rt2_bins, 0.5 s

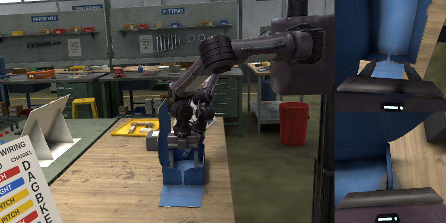R 488 -127 34, 43 0 -90, 1 -100 1, 12. L 472 136 87, 0 0 -100, -100 -1 0, 79. Base. Camera 348 1326 575, 14 -96 -23, -99 -14 -5

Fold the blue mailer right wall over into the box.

0 127 126 114 129 127 128 233 128 128 128 128 128 128 69 128 128 128
